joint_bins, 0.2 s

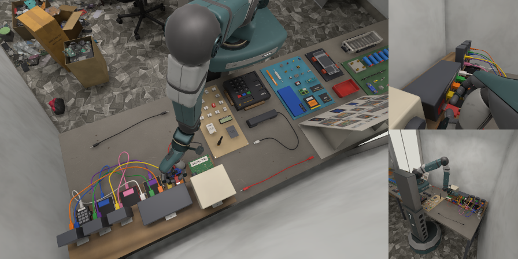R joints 50 59 126 -57 53, 410 -356 918, 63 0 -77, 1 -100 0, 5, tips 18 29 110, 19 54 110, 7 45 63. Torso joints 800. Base. Camera 520 -355 1690, -33 18 -93, 40 92 3

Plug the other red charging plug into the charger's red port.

129 123 133 126 129 0 128 126 129 128 130 130 128 128 128 128 128 128 128
